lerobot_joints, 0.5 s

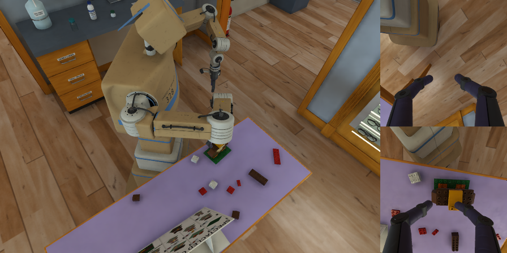R joints 97 5 -111 103 -68 0 135, 329 -91 841, 1 0 -100, 61 79 1, 44, tips 0 -31 146, 0 30 146. L joints 85 59 -107 124 -73 -15 71, 280 343 807, 0 0 -100, -13 99 0, 43, tips 0 31 146, 0 -29 147. Torso joints 489. Base. Camera 279 -765 1861, -7 59 -80, 99 14 2
{"right_j1.pos": 97.0, "right_j2.pos": 4.9, "right_j3.pos": -111.3, "right_j4.pos": 103.3, "right_j5.pos": -68.5, "right_j6.pos": -0.1, "right_j7.pos": 135.3, "right_grip.pos": 35, "right_thumb_x.pos": 0.0, "right_thumb_y.pos": -30.6, "right_thumb_z.pos": 146.0, "right_index_x.pos": 0.0, "right_index_y.pos": 30.2, "right_index_z.pos": 146.3, "left_j1.pos": 85.1, "left_j2.pos": 58.9, "left_j3.pos": -106.8, "left_j4.pos": 124.3, "left_j5.pos": -72.9, "left_j6.pos": -15.2, "left_j7.pos": 70.8, "left_grip.pos": 34, "left_thumb_x.pos": 0.0, "left_thumb_y.pos": 30.5, "left_thumb_z.pos": 146.0, "left_index_x.pos": 0.0, "left_index_y.pos": -29.4, "left_index_z.pos": 146.7, "t1.pos": 488.6, "forward.pos": 0.0, "left.pos": 0.0, "turn_left.pos": 0.0}

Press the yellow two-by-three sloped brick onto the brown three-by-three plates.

{"right_j1.pos": 94.2, "right_j2.pos": 4.5, "right_j3.pos": -112.8, "right_j4.pos": 101.2, "right_j5.pos": -67.3, "right_j6.pos": -2.0, "right_j7.pos": 133.5, "right_grip.pos": 35, "right_thumb_x.pos": 0.0, "right_thumb_y.pos": -30.9, "right_thumb_z.pos": 146.3, "right_index_x.pos": 0.0, "right_index_y.pos": 29.7, "right_index_z.pos": 147.1, "left_j1.pos": 85.5, "left_j2.pos": 58.9, "left_j3.pos": -106.7, "left_j4.pos": 124.4, "left_j5.pos": -73.2, "left_j6.pos": -14.9, "left_j7.pos": 71.0, "left_grip.pos": 35, "left_thumb_x.pos": 0.0, "left_thumb_y.pos": 31.0, "left_thumb_z.pos": 145.7, "left_index_x.pos": 0.0, "left_index_y.pos": -29.8, "left_index_z.pos": 146.7, "t1.pos": 486.4, "forward.pos": 0.0, "left.pos": 0.0, "turn_left.pos": 0.0}
